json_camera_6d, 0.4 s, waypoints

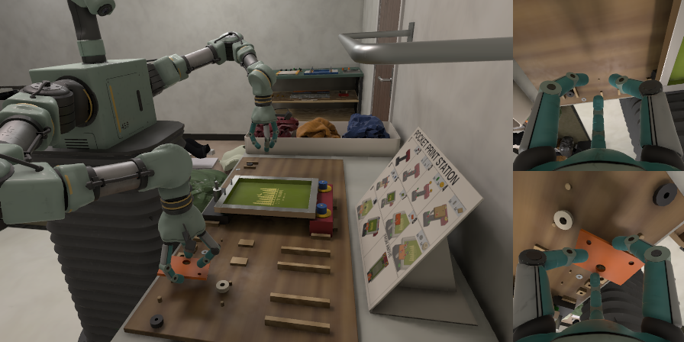R -145 206 706, 7 90 43, -99 1 14, 54, tips 0 -25 134, 36 10 144, -40 15 147. L 32 -92 1179, 6 92 39, 14 38 -92, 36, tips 0 26 146, 22 -13 147, -22 -13 146. Base. Camera 521, -6 -92 -39
{"right": {"position": [-0.145, 0.206, 0.706], "rotation": [-0.121, 0.437, -0.891, -0.990, 0.008, 0.138], "gripper": 0.054, "thumb": [0.000, -0.025, 0.134], "index": [0.036, 0.010, 0.144], "middle": [-0.040, 0.015, 0.147]}, "left": {"position": [0.032, -0.092, 1.179], "rotation": [0.989, -0.105, 0.105, 0.137, 0.378, -0.916], "gripper": 0.036, "thumb": [0.000, 0.026, 0.146], "index": [0.022, -0.013, 0.147], "middle": [-0.022, -0.013, 0.146]}, "base": [0.000, 0.000, 0.000]}

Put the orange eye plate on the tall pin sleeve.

{"right": {"position": [-0.134, 0.117, 0.785], "rotation": [0.321, 0.423, -0.848, -0.945, 0.199, -0.258], "gripper": 0.038, "thumb": [0.000, -0.021, 0.132], "index": [0.013, 0.008, 0.139], "middle": [-0.014, 0.008, 0.139]}, "left": {"position": [0.054, -0.098, 1.198], "rotation": [0.989, -0.107, 0.105, 0.138, 0.379, -0.915], "gripper": 0.036, "thumb": [0.000, 0.026, 0.146], "index": [0.022, -0.013, 0.147], "middle": [-0.022, -0.013, 0.146]}, "base": [0.000, 0.000, 0.000]}
